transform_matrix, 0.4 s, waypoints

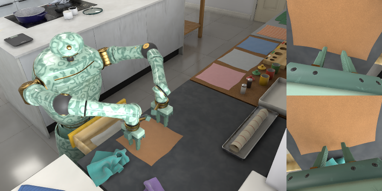R 648 -29 818, -1 -1 -100, 100 1 -1, 39. L 647 179 818, 0 0 -100, -100 -2 0, 40. Base. Camera 1297 -563 1734, -58 55 -60, 72 69 -6
right matrix: -0.014 1.000 -0.006 0.648 1.000 0.014 -0.011 -0.029 -0.011 -0.007 -1.000 0.818; gripper: 0.039
left matrix: 0.016 -1.000 -0.003 0.647 -1.000 -0.016 -0.001 0.179 0.001 0.003 -1.000 0.818; gripper: 0.040
base: 0.000 0.000 0.000

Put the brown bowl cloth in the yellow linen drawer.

right matrix: -0.013 1.000 -0.005 0.649 1.000 0.013 -0.011 -0.031 -0.011 -0.005 -1.000 0.794
left matrix: 0.017 -1.000 -0.001 0.647 -1.000 -0.017 -0.002 0.178 0.002 0.001 -1.000 0.794
